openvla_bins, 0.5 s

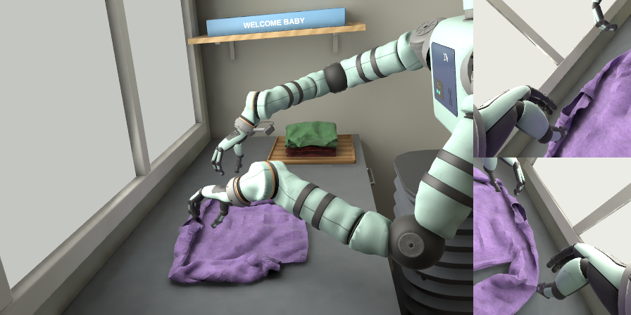R -20 36 1193, 2 95 31, -96 11 -27, 31, tips 13 18 105, 18 61 105, 3 62 105. L -70 138 961, -33 81 48, 84 48 -24, 34, tips 13 -16 104, 17 -62 105, 4 -62 105. Base. Camera 1290, -9 -94 -32

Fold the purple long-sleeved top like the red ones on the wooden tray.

136 127 146 131 125 116 100 128 128 128 128 128 128 128 128 128 135 128 161 133 111 138 108 128 128 128 128 128 128 128 128 128 128 128 128
